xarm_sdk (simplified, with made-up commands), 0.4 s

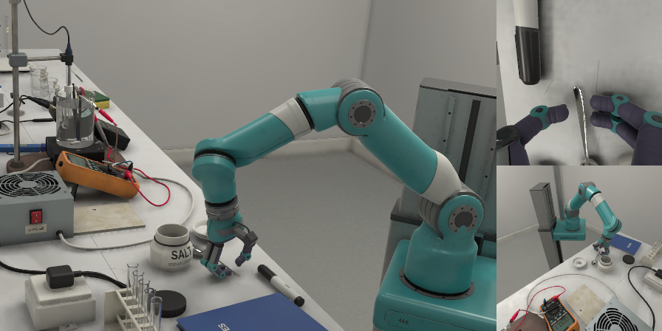R 262 -360 907, -18 16 -97, 83 -50 -24, 19, tips 0 -17 108, 10 16 109, -10 17 109. Camera 1486 40 1592, -89 -28 -35, -33 94 9
arm.set_servo_cartesian([261.7, -359.9, 907.1, -166.1, -2.3, 58.5])
arm.set_gripper_position(155)
arm.move_thumb(0.0, -17.2, 107.9)
arm.move_index(9.7, 16.5, 108.8)
arm.move_middle(-9.7, 16.6, 108.7)

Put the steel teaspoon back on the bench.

arm.set_servo_cartesian([261.7, -359.9, 938.0, -166.1, -2.3, 58.5])
arm.set_gripper_position(235)
arm.move_thumb(0.0, -23.9, 108.0)
arm.move_index(9.7, 22.7, 108.8)
arm.move_middle(-9.7, 22.8, 108.7)
